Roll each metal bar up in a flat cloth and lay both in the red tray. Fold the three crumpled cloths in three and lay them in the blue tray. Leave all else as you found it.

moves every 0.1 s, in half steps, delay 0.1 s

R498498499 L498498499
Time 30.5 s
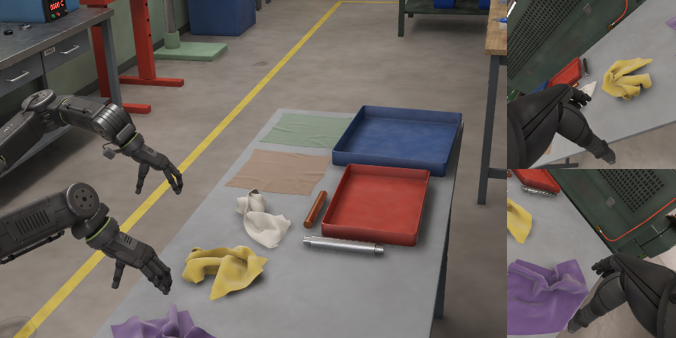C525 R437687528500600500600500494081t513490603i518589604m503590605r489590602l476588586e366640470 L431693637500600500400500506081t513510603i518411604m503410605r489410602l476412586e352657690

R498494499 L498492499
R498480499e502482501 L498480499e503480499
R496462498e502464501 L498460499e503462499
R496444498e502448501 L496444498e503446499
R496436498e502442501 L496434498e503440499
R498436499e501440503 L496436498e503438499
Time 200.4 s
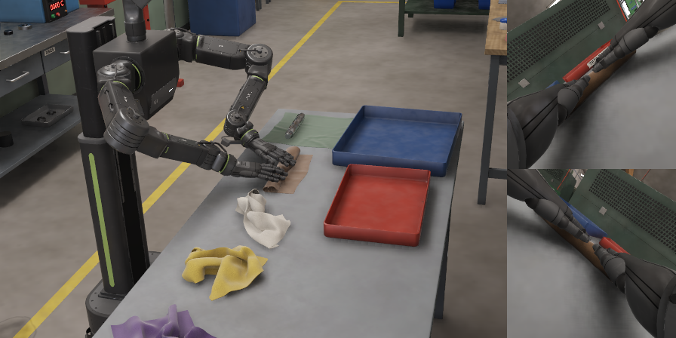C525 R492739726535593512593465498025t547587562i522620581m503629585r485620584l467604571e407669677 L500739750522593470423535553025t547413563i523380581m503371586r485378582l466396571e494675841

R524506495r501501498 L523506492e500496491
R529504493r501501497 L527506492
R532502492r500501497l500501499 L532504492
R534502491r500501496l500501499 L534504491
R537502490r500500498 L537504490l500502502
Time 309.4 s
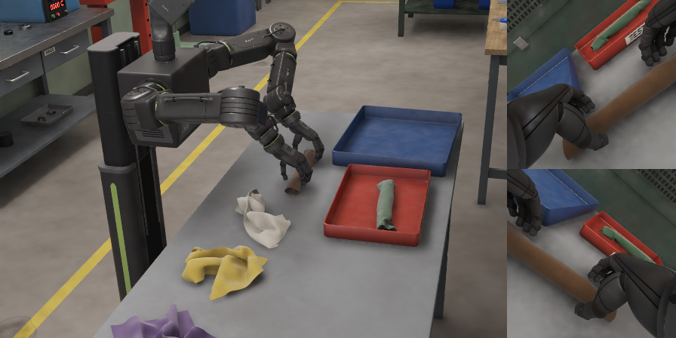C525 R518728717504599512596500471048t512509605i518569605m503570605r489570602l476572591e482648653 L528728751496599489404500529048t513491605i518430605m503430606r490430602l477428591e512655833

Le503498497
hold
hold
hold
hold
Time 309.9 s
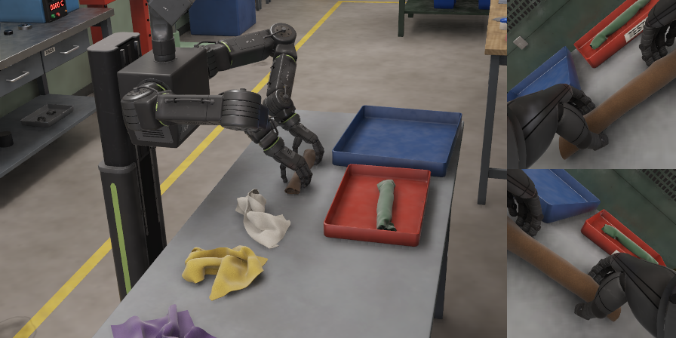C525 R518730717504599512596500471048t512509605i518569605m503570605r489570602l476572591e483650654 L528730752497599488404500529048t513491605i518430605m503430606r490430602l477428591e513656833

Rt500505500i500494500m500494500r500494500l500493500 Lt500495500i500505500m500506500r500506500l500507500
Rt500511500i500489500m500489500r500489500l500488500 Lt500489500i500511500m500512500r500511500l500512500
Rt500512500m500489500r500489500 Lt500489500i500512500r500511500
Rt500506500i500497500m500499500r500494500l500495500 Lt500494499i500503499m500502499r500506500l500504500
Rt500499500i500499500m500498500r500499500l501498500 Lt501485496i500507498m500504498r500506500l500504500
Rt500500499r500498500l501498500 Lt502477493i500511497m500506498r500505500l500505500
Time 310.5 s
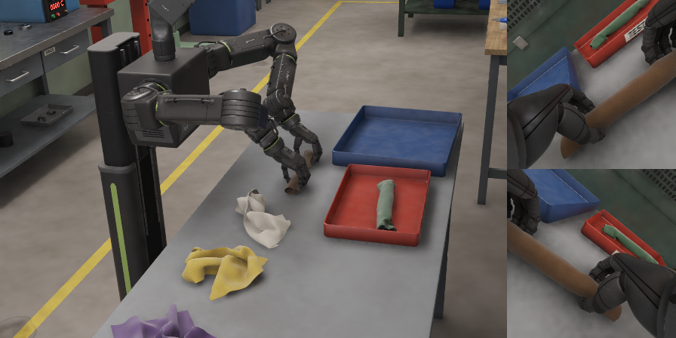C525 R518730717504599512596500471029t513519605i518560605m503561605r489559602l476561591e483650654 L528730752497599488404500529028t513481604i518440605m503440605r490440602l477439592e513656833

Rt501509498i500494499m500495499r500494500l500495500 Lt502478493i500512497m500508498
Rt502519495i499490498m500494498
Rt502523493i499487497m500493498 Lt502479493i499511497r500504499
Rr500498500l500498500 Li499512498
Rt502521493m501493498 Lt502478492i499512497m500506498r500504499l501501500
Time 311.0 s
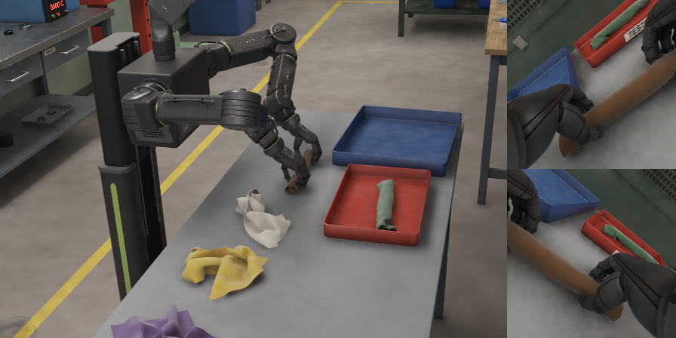C525 R518730717504599512596500471024t513522604i517559605m503559605r489554602l476556592e483650654 L528730752497599488404500529023t513478604i518442605m503442605r490442603l476444592e513656833

Rt502521493i500486497m501492498r500498500l500498500 L498498499500498500500m500507498r500505499l501502500
Rt502522493 Lt502477492i500513496
Ri500485496m500491497r500498500l500498500 Li500513497l500502500
Rt502523492m500491497r500498500l500498500
Ri499484496 Lm500507498l500502500
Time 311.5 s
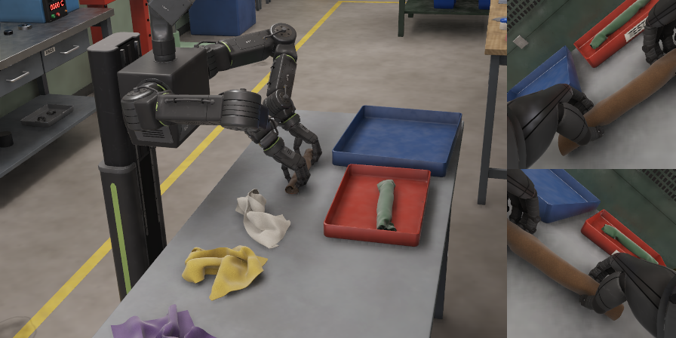C525 R518730717504599512596499471023t513523604i518559606m503558605r489552602l476553591e483650654 L528730752497599488404500528022t513478604i518443605m503443605r489444603l477445592e513656833

Lt502476492
Li500513496
Rm500491498r500499500l501499500 Lr501504499l501502500
Lm501507498
Rt502524491
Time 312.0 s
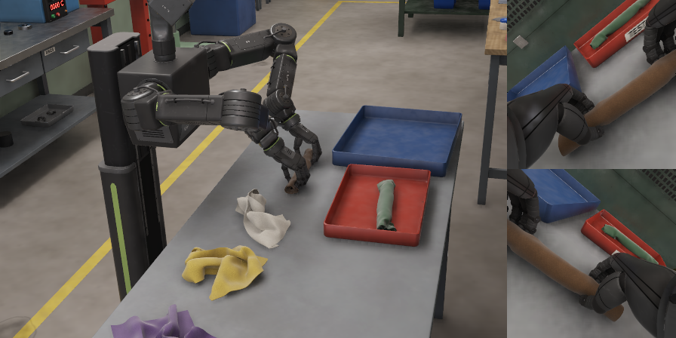C525 R518730717504599512596499471022t513522604i517558606m503557605r489550602l477552591e483650654 L528730752497599488404500528022t513478604i518443605m503444605r490444603l476446592e513656833

R496496498i500484495m501491497r500499500l500499500 L498494499
R496488498 L496486498
R497480497 L497478497
R499474497 L497474497
R499472497 L500472496
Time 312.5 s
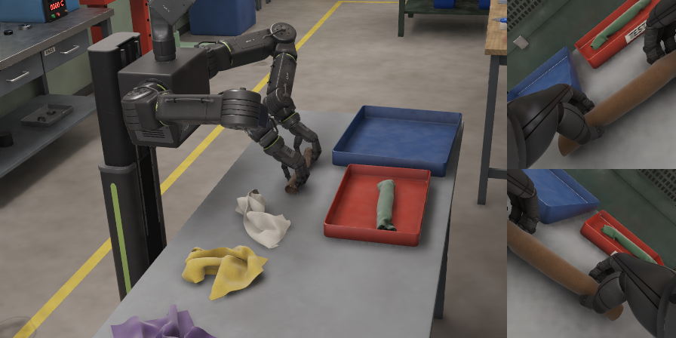C525 R518729717504599512596500471022t513523604i518557606m503557606r489549602l477551591e483649653 L528729752496599488404500528022t513478604i518443605m504444605r490444603l477447592e513655833

R497470497t502524491 L500470496
R497470497 L498468495
R497470497 L497468497
R496474498e494480498 L497472497
R498482499e496484498
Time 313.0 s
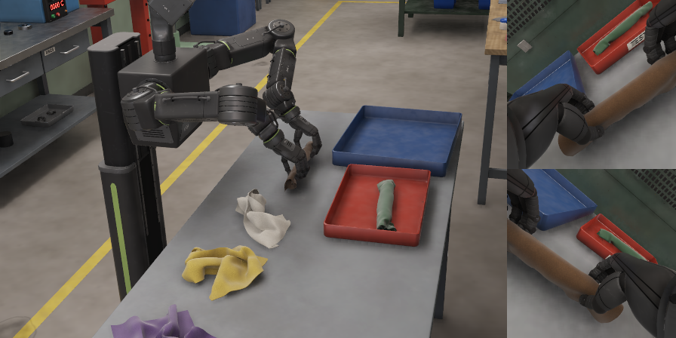C525 R518723717504599512596500471022t513523604i518557606m503557606r489549602l477551591e481646652 L529723751497599488404500528021t513478604i518444605m504444605r490444603l477447592e512653834

Re499490502
hold
Lt502475491
hold
hold
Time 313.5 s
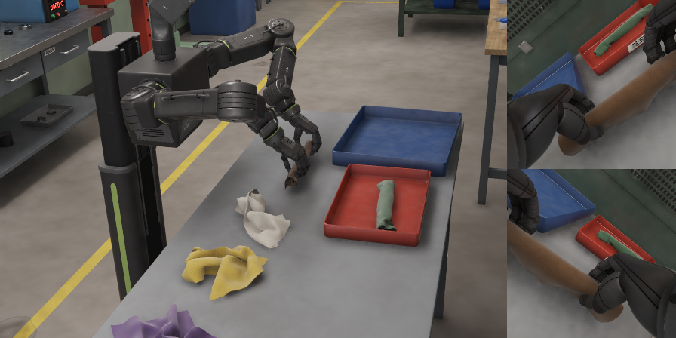C525 R519722717504599512596500471022t513523604i518557606m503557606r489549602l477551591e481644652 L529722751497599488404500528021t513478604i518443605m504444605r490444603l477447592e512652834

R504484486 L505482485
R513470471 L513468471
R520460459 L520458459
R522456453 L522456453
R522460453 L523460451
R525464452 L523464451e519472451
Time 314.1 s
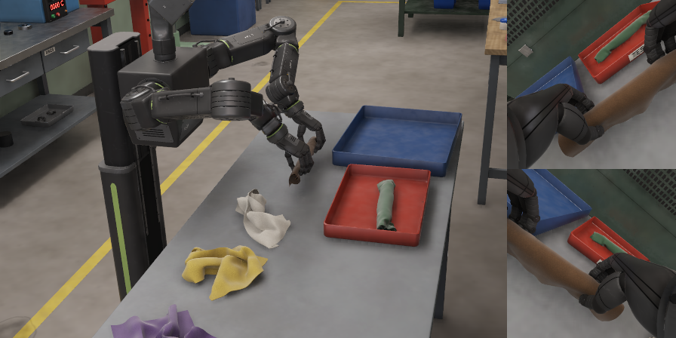C525 R521717711504599512596500471021t513523604i518557606m503557606r489549602l477551591e477641647 L532717746497599488404500528021t513477604i518443605m504444605r490444603l477447592e514649829

R525472452 L526470450
R526480450e472486475 L527478448
R527488447 L527486447
R528492445500498500500 L528490445
R532494442 L532494442
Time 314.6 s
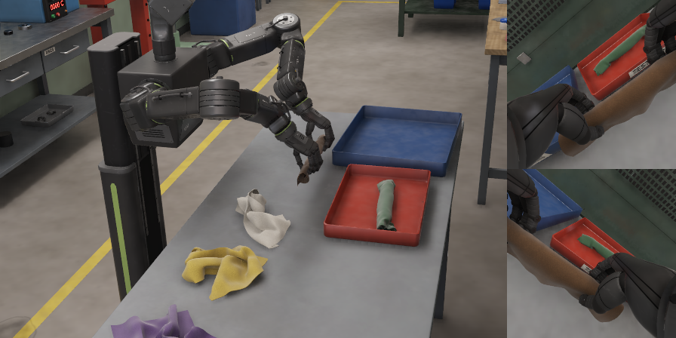C525 R527712701504599512596500471022t513523604i518557606m503557606r489549602l477551591e471638641 L538712735496599488404500528021t513478604i518443605m504444605r490444603l477447592e518645819

R533496438 L534496436
R538498433 L536496433e518502427
R538498432 L536498433e516500428
R538498432 L536496433e513502429
R538498433 L536496433e511506429
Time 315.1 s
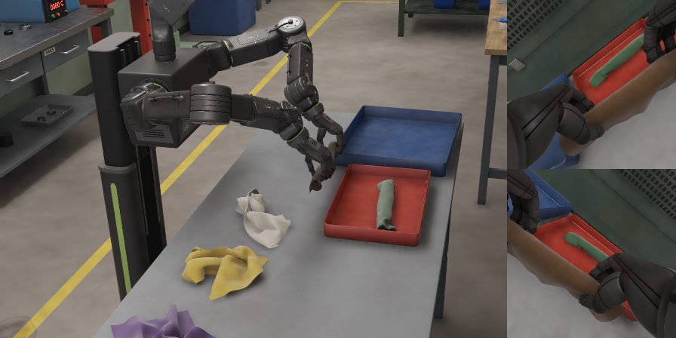C525 R535712688503599512596500472022t513523604i518557606m503557606r489549602l477551591e466639636 L545712723496599489404499528021t513478604i518443605m504444605r490444603l477447592e522645807

R537498435 L535496434498498499500e509508430
R536498437 L536496437e507512433
R535498443 L534496443e504510441
R533498449 L533496449e502510444
R529498458 L529498458
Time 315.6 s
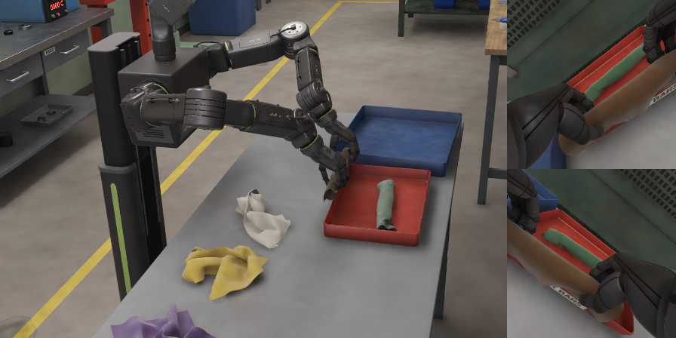C525 R543712675503599512596500472022t513523604i518557606m503557606r489549602l477551591e463640633 L553713709496599489404499528021t513478604i518443605m504444605r490444603l476447592e524646793

R527498464498498499500 L527498464
R525502472e507522499 L523500471
R523506477e509526500 L521504476
R520512480 L521510481
R519516482501500498500 L521516483
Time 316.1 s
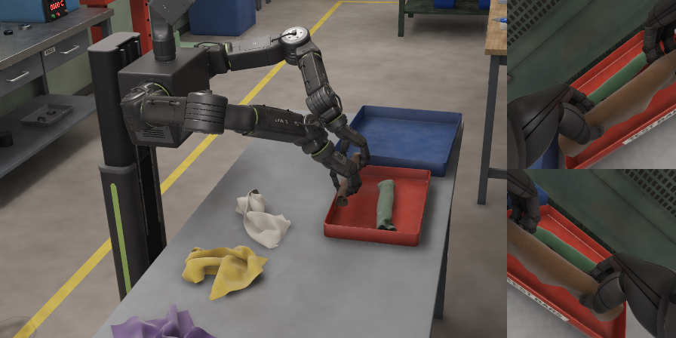C525 R549713667503599511596500473021t513523604i518557606m503556606r489549602l477551591e464643633 L559713701496599488404499527021t513478604i518443605m504444605r490444603l476447592e524648785

R517522486 L520522485
R517526486 L517526486
R514530488 L514528487
R513528490 L513526490499498497500
R508526492 L508524492
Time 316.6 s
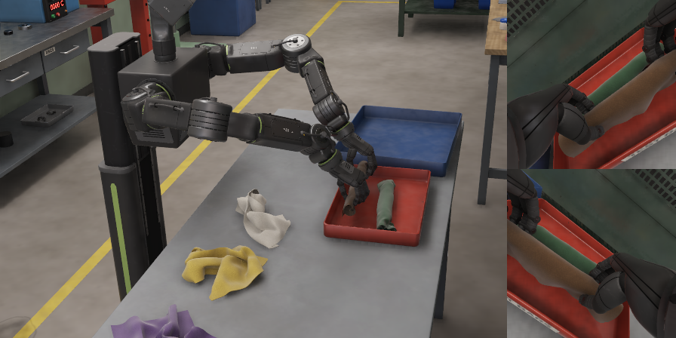C525 R554718663504599512596500473021t513523604i518557606m503556606r489549602l477551591e466647633 L564719698496599488404500528021t513478604i518443605m504444605r490444603l476447592e524653780

R505522498 L506522496m500507497
R500520500 L501518498i499513496
R499516502 L500516500
R497514503 L497514501
R497514503 L497512503
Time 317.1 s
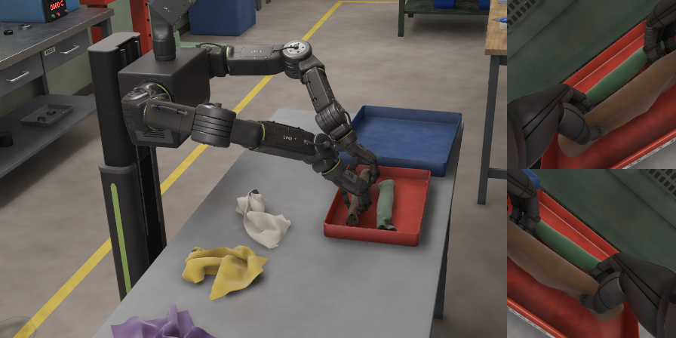C525 R555724662504599512596500473021t513523604i518558606m503556606r489549602l477551591e467651634 L565724696497599488404500527022t513478604i518444605m504444605r490444603l476447592e524656778

R494514504 L494512504e500506491
R493512506 L492512503
R491510505 L489510504
R489508506 L487508505
R486508507 L486508507
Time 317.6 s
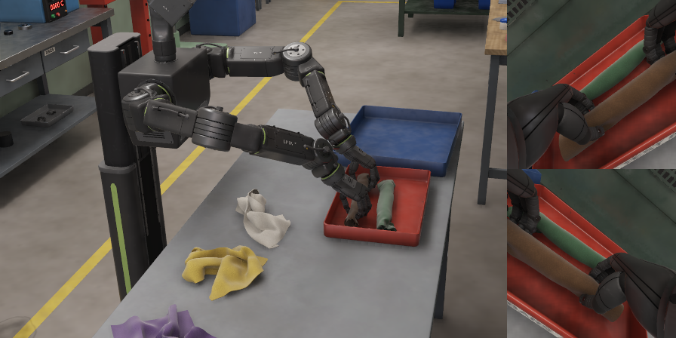C525 R555728662504599512596500472021t513524604i518558606m503556606r489549602l477551591e467653634 L564728696497599488404501527022t513478604i518443605m503444605r490444603l476447592e524658777

R483508508e500500500 L484508506
R486504507
Lm500508498
hold
hold
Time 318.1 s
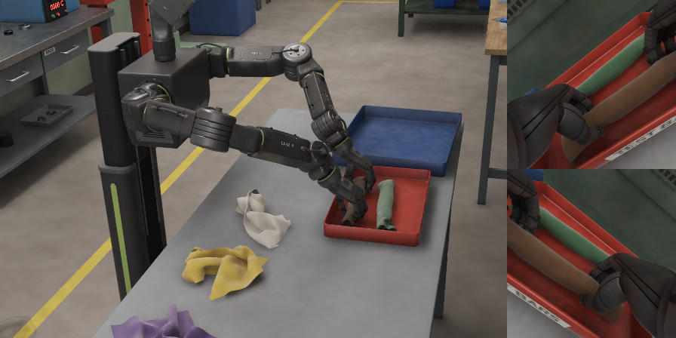C525 R553729663504599512596500472021t513524604i518558606m503556606r489549602l477551591e467653633 L562729697498599488404501527023t513479605i518443605m503444605r490444603l476447592e524658778

L497498503l501502500
hold
hold
hold
hold
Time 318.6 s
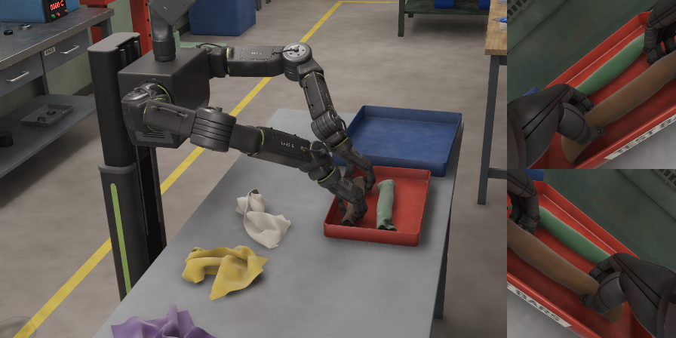C525 R552729663504599512596500472020t512524604i518558606m503556606r489549602l477551591e467653633 L562729697497599488404501527022t513479605i518444605m503444606r490444603l476447592e524658778

hold
hold
hold
hold
hold
hold
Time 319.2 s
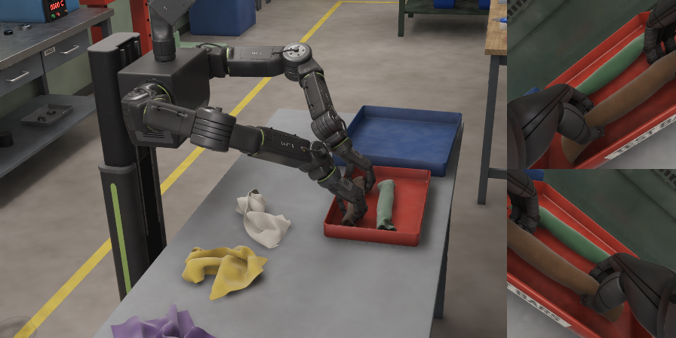C525 R552729663504599512596500472020t512524604i518558606m503556606r489549602l477551591e467653633 L562729697497599488404501527022t513479605i518444605m503444606r490444603l476447592e524658778

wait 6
Rt503523492 Lr500504499
hold
hold
Rm500491497r500499500
hold
hold
Rl500499500
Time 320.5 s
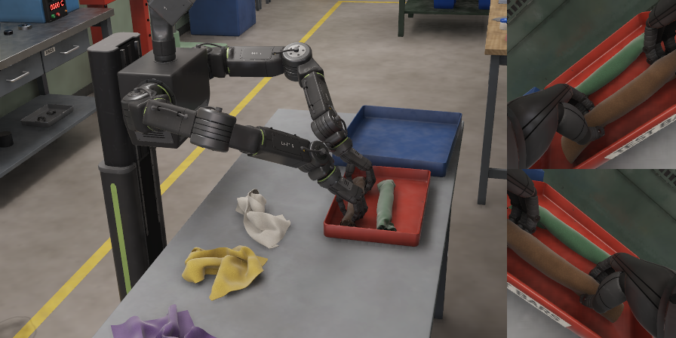C525 R552729663504599512596500472020t512524604i518558606m503555606r489549602l477551591e467653633 L562729697497599488404501527022t513479605i518444605m503445606r490445603l475447592e524658778

Rt503524491i499483495
hold
Rt502521493i499484496
R497498503t502519494i499485496m501493497 L497498501r500504499
R497500503t502518494i499486496 L497500501t502474491
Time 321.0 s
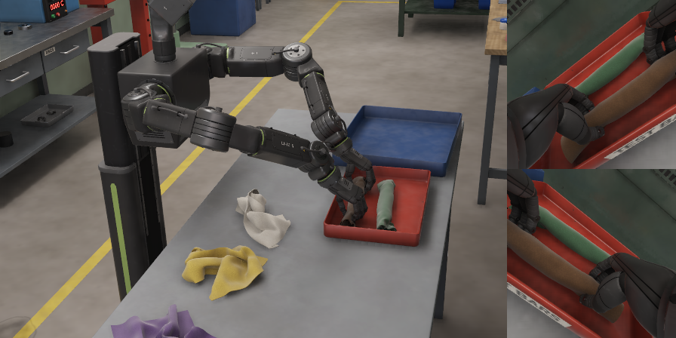C525 R553729663504599512596500472020t512524604i518558606m503555606r489549602l477550591e467653633 L562729697497599488404501527022t513479605i518444605m503445606r490445603l476447592e524658778

Rt501513496i500489497m501495498r500502500l500503500 Lt501481495i499509498m500505498r500502499l501500499
Rt501503499i500495499m501500499r500507500l500507500 Lt500493499i500502500m500500499r500499499l501496499
Rt500498500i500499499m501502499r500509500l500508500 L497500501t500499500i500499501m500498500r500497500l501494500
Rt500498500l500507500 Li500499500l501494500
Rm500502500 Lm500498500r500498500
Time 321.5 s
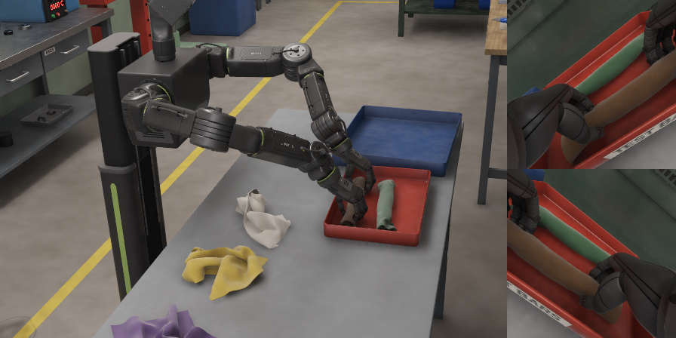C525 R552729663504599512596500473023t512522604i518558606m503556605r489556602l477557592e467653633 L562729697497599488404501527023t512479605i518443606m503444605r489443602l476443592e524658778

Rt500498501i499500500m500503501r500503500l500504500 Lt500501499i500498499m500497500r500498500l501497500
Rt500498501 Lm500497500
Rt500498500i500501500m500501500 Lt500502499i500498500m501497500
Rt501500500 Lt500501500
Rt500499500i501502500m500502500r500502500l500502500 Lt500503500i500498500m501496500r500498500l500498500
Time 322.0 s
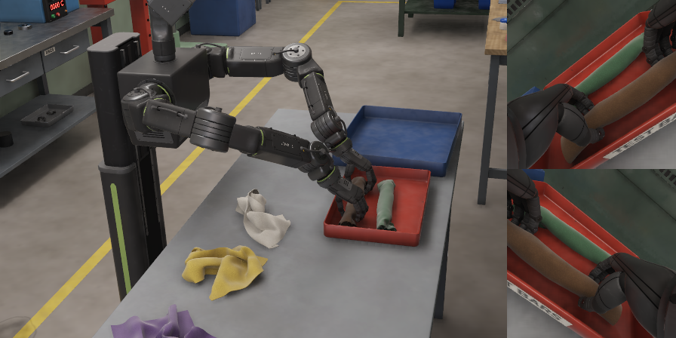C525 R552729663504599512596500473027t512519605i517559605m504559605r489559602l477561592e467653633 L562730697497599488404501527028t512481604i518441605m504440605r489441602l477439592e524658778

Rt500499500i500502500 Lm500497500
Lt500501500i500499500m499499500
Lm499500500
Lt501493499i500503500m500501500r500504500l500504500
Lt501485497i500507499m500503499
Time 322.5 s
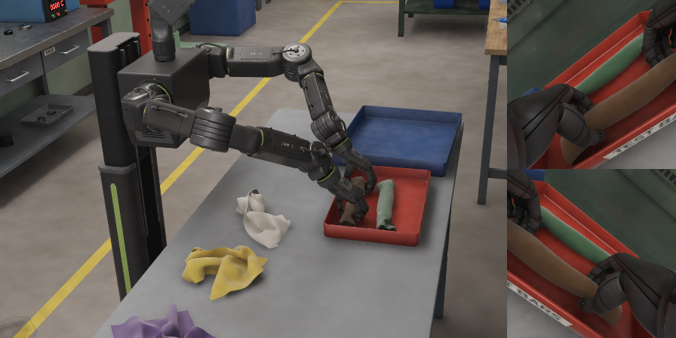C525 R552730663504599512596500473030t512518605i517561605m504561605r489561602l477563592e467653633 L562730697497599488404501527032t512483604i518439605m503438605r489439602l477437592e524658778

Rt500498500i500502500m500502500r500502500l500502500 Lt501484497i500507499
Lt501493499i500502500m500502500r500499500l500499500
Lt500503501i500498500m500498501r500497500l500496500
Lt500507501i500496500m500497501r500496499l500495500
Lt500508501i500496500m500497501
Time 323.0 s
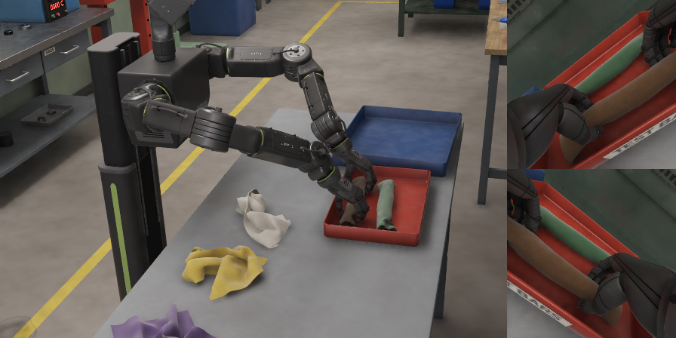C525 R552729663504599512596500473034t512516605i517563605m503562605r489563602l477565592e467653633 L562730697497599488404501527025t513478604i518441605m503440605r489439603l477438592e524659778

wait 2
Lt500501500
Rt500498500i500502500m500502500r500502500l500502500 Lt500502500i500498500m500497500r500498500l500498500
hold
Lt500501500m500497500
Lm500498500
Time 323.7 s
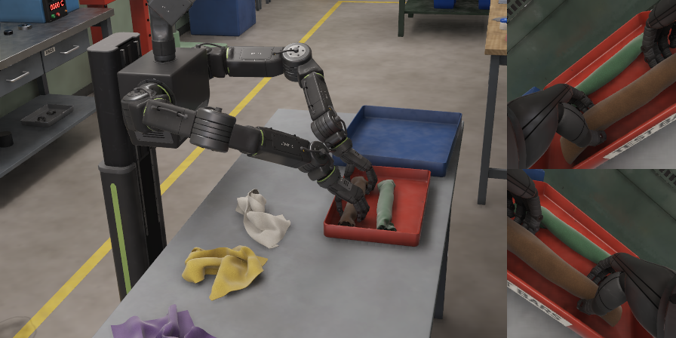C525 R552729663504599512596500473036t512515605i518564605m503564605r489565602l477566592e467653633 L562730697497599488404501527037t513486605i518436605m503436605r489436602l477434592e524658778

Rt500498500i500502500m500502500r500502500l500502500 Lt500502500i500498500m500496500r500498500l500497500
hold
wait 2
Rt501497500i500502500m500502500r500502500l500502500 Lt500502500i500498500m500497500r500498500l500498500
hold
Rm500502500
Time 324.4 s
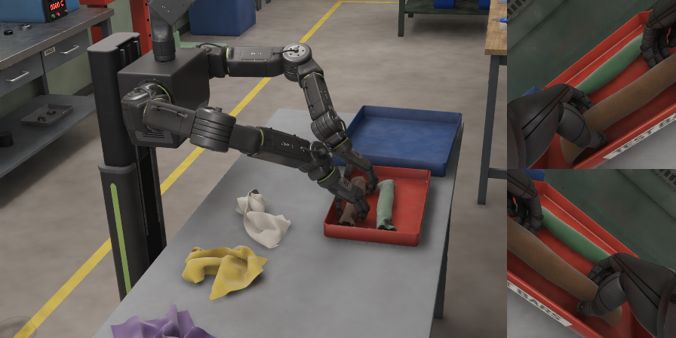C525 R552729663504599512596500473041t512512605i518567605m503566605r489567602l476569592e467653633 L562730697497599488404501527043t512488605i518433605m503432605r489433602l477431592e524658778

Rt500499500
Lm500500501
R499494502 L499494502m500501500
R497490501 L499490502
R497482501499500497500 L497482501m500501500
R497474501 L497474503499500497500m500501500
R497466503499500497500 L497466503
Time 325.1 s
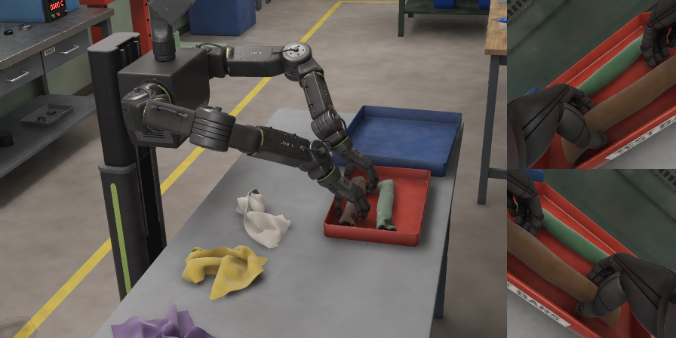C525 R552728663504599512596499473045t513510605i518568605m503568605r489568602l476570592e466653633 L562728697497599488404501527045t512489605i518432605m503431605r489432602l477429592e524658778

R497460503499500497500 L497460503
R497456501 L497454503499500497500
R497452501499500497500r500501500l500501500 L497452503t500501500r500499500e499472502
R497448501 L498450504
R497452503499500497500 L499452502501500498500
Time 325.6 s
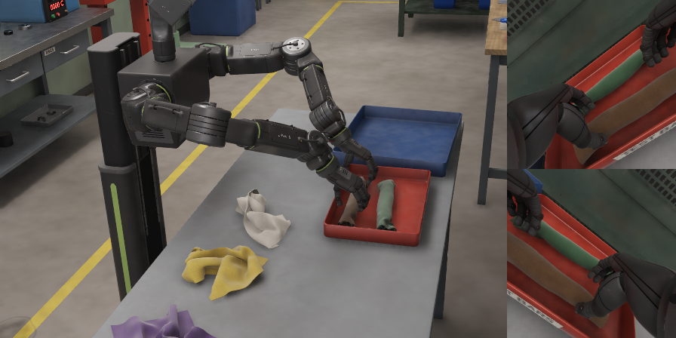C525 R552721663506599511596497473045t513510605i518568605m503568605r489569602l476570592e464649632 L562721697499599487404503527045t512489605i518432605m503431605r489432602l477429592e524654780

R498466504 L497468501
L497482501
hold
hold
R497498501
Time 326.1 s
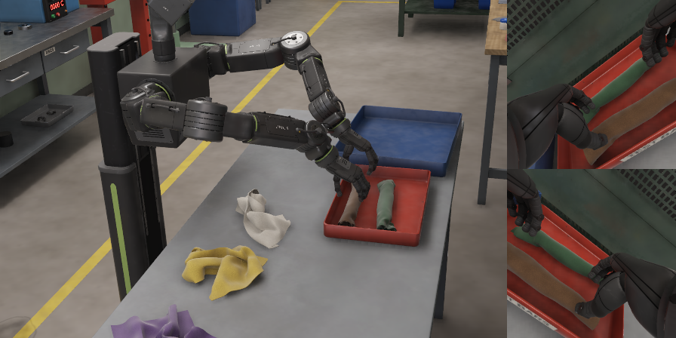C525 R552715663507599511596496473045t513510605i518568605m503568605r489569602l476571592e463646631 L562715697500599488404503527046t512490605i518432605m503431605r489431602l477429592e524650781

hold
hold
hold
L498498504
R498498504
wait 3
R490488509497502501500t500501500i500499500m500499500r500499500l501499500 L496488520t500499500i500501500m500501500r500501500
R481478514497502503500t500502500i500498500m500498500r500498500l501498500e498480504 L491478540503500499500t500498500i500502500m500502500r500502500l500501500
R474468519495502502500t500506499i500497500 L489470556504502500500t501494500i500503500l500502500
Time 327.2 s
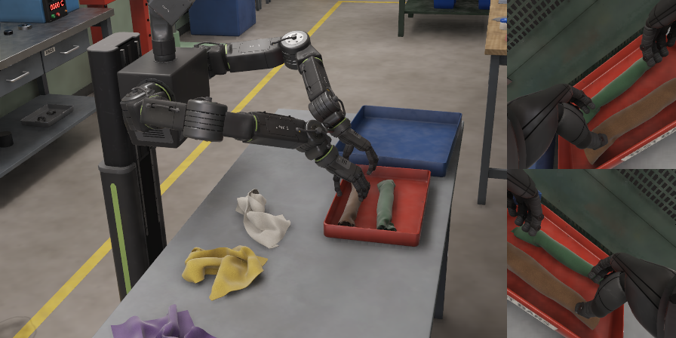C525 R552714663507599511596496472045t513510605i518568605m503568605r489569602l476571592e463646631 L562714698500599488404503527046t512490605i518432605m503431605r489431602l477429592e524649781

R473466523494502504500t500502500i500498500m500498500r500498500l500498500 L486466562507502499500t500498500i500502500m500502500r500502500l500501500
R472466525t500504500i500497500r500498500l500498500 L486466562506502501500t500496500i500502500r500502500l500502500
R473466523496502505500t500510498i500494499m500496499r500497500l500497500 L487466560506502501500t501489498i500506499m500504499r500503500l500503500e495470548
R473466523496502505500t500503500i500498500m500499500 L487466560506502501500t500498500i500501500m500501500
R471466522494502504500t500509498i500495499m500496499r500497500l500498500 L487466560508502501500t500492499i500504500m500503500r500502500l500503500
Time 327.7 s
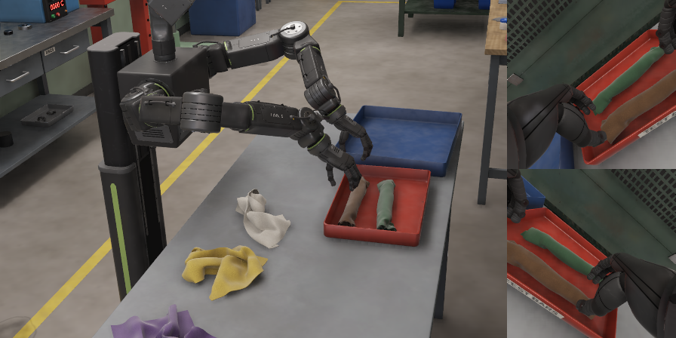C525 R547708667505600507596497471035t513516604i518563605m503565605r489566602l477567592e461641631 L560708709500600491404503528036t513484605i518436605m503434605r489434602l477432592e523644792

R471466522494500504500t500496501i500501501m500499501 L486466562508502501500t499504501i500499501
R471466522494500504500t500497500i500500501m500498500r500498500l500498500 L486468562508502501500t500502500i500501500r500502500
R473466521494502504500t500496501i500501501 L487466560506502501500m500502500l500501500
R473466523494502504500t500499500i500499500m500498500r500498500l500497500 L487466560506502501500t500501500i500502500m500502500r500502500
R473466521494502504500t500505500i500496499m500499500l500498500e498472510 L487466560506502501500t500495499i500503500m500501500r500502500l500502500
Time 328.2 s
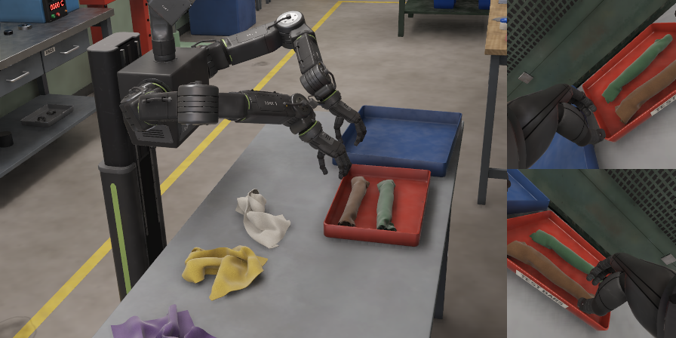C525 R541701671503600503595498470032t513517604i518562606m503562605r489563602l477565592e460636632 L557701722500600496404501530032t513483604i518438605m503437605r489437602l477435592e521639804

R473468521t500501500i500499499e499472513 L488468558506502501500t500499500i500501500m500501500l500501500
R480476515497500503500e499480508 L491476542l500501500
Ri500501500 L494488524504500500500
R495496502499500502500
hold
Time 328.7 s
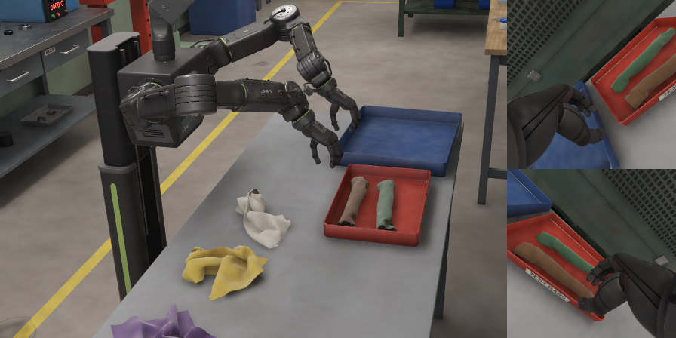C525 R537696675501600500595499470029t513519604i518560605m503561605r489561602l477563592e459631633 L555696732500600499405500531029t513481604i518440605m503439605r489439602l477437592e518636813

hold
R497498501
B498498500
B493491500
B487482499
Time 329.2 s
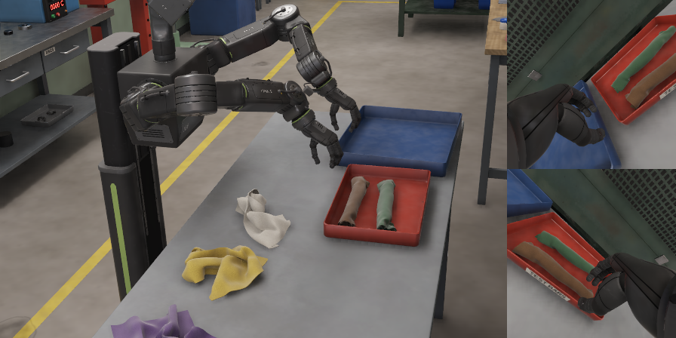C525 R537696675500600500595500469030t513518604i518560605m503561605r489561602l477563592e458631633 L555696732500600500405500530030t513481604i518440605m503439605r489439602l477437592e518636812

B480472499
B473464499
B467457499
B463452498
B461449498
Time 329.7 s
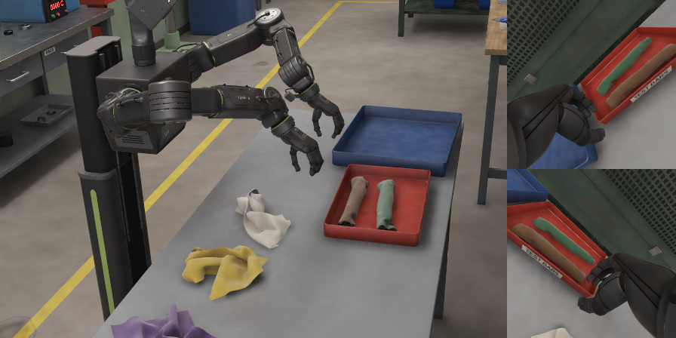C525 R520696663500600500595500469030t513518604i518560605m503561605r489561602l477563592e442631621 L539696720500600500405500531030t513481604i518440605m503439605r489439602l477437592e502636801

B460447499
B460447499
B462449498
B465454498
B469460499
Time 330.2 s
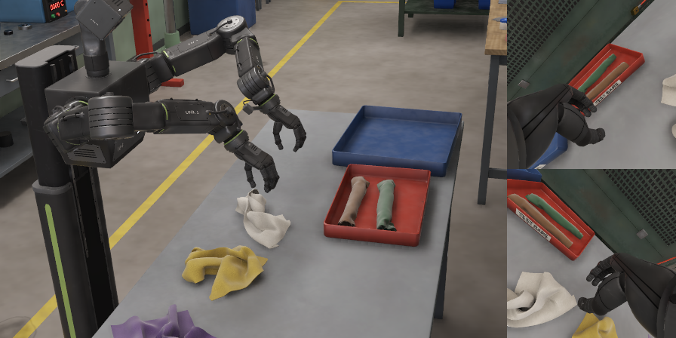C525 R491696642500600500595500469030t513518604i518560605m503561605r489561602l477563592e413631601 L510696699500600500405500531030t513481604i518440605m503439605r489439602l477437592e474636780

B475467499
B482475499
B488484499
hold
hold
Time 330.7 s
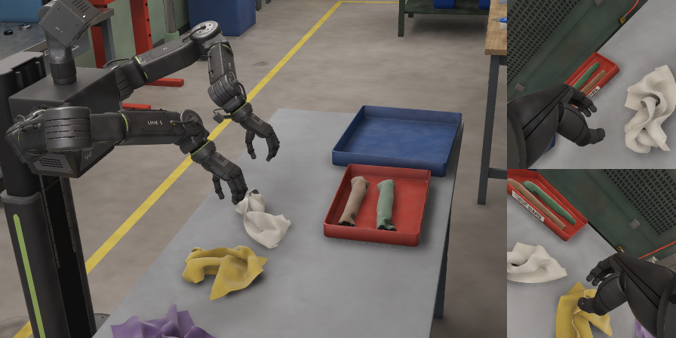C525 R474696630500600500595500468030t513518604i518560605m503561605r489561602l477563592e397631590 L494696687500600501405500532030t513481604i518440605m503439605r489439602l477437592e458636768

hold
hold
hold
hold
hold
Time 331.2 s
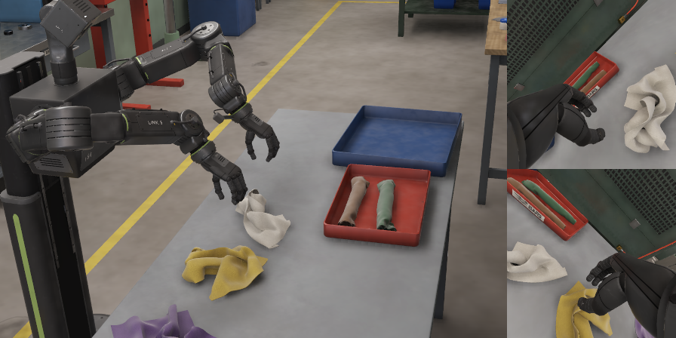C525 R475696630500600500595500468030t513518604i518560605m503561605r489561602l477563592e396631590 L494696687500600500405500532030t513481604i518440605m503439605r489439602l477437592e458636768

hold
R501502503500502500500i500501500r500499500l500499500 Ll500499500
R517516505500508500500t500502500i500499500 L504504502t500497500i500501500l500501500
R536534507499518497500t500507499i500497500m500498500r500498500 L507510499t500493499i500504500m500502500r500501500l500502500
R550546511499524497500t500501500i500501500m499500500l500499500 L513516499t500499500i500501500m500501500
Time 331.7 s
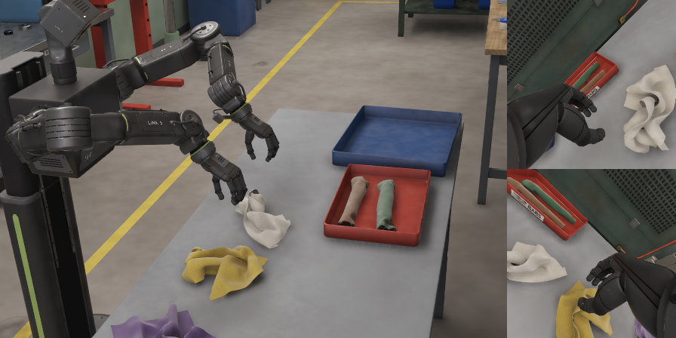C525 R475696630500600500594500467030t513519604i518561605m503561605r489561602l477562592e397632590 L494696687500600500405500532029t513481604i518440605m503439605r489439602l477436592e458636768

R554552512499528497500t500504500i500498500m500498500l500498500 L515518500499500497500t500495499i500503500m500502500r500502500
R552550511499528497500t500498500i500499500m500498500r500499500 L515518500t500503501i500499500
R545548511497528497500t500502500m500499500r500499500l500498500 L513518501i499500500l500501500
R542546509497528497500t500499500m500498500r500499500 L513518499499498497500t500503501i500499500m500501500
R536546507497528497500t500502500m500499500r500498500l500499500e551530548 L513518499t500501500m500499500r500501500l500502500
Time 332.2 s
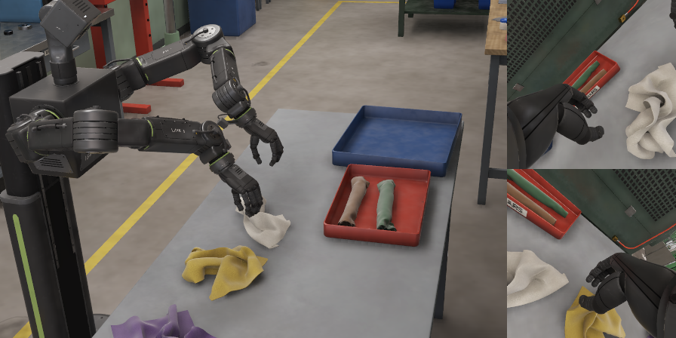C525 R486706632501600499587499450024t513522604i517558605m503559605r489559602l477560592e409637598 L497700687501600500405501532025t513479604i518442605m503441605r489441602l476439592e459638767

R532544507499528497500t500507499i500497500m500498500l500499500e547528548 L514516497t500499500i500501500m500501500
R526542505499528497500t500499500i500501500m501500500 L513518499m500502500r500501500
R520540504499524497500t500503500i500498500m500499500 L513518499t500495499i500502500m500501500
R516538503499516497500t500497501m500499500 L513518499499500497500t500499500m500501500r500501500l500501500
R514536502499512497500i500499500 L512516497t500496499
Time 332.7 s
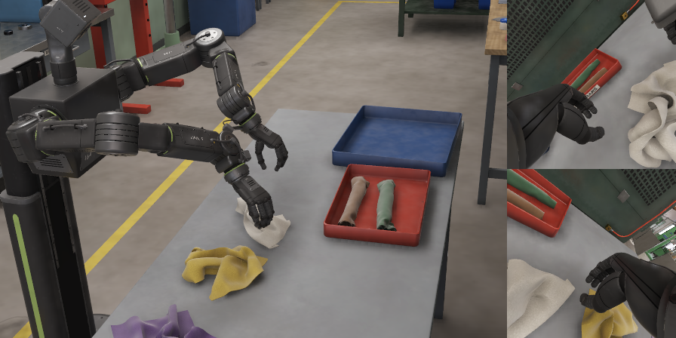C525 R493716633502600498575497434020t513524604i517557605m504557605r489557602l477559592e417643607 L501704687502600500405502531023t513478605i517443605m504443605r489442602l476440592e460641766

R513534501499510497500l500499500 L514518497t500493498i500503499m500502499r500502500l501502500
R510532502500510500500 L513518499t500499500i500501500m499500500
R508532501500508500500i500501500r500499500 L513516499t500496500i500503500m500501500
R506530502500508500500i500499500m500499500 L509510500t501494498i500504499m500502499
R504526502501508498500 Lt500503501i500499501m500501501
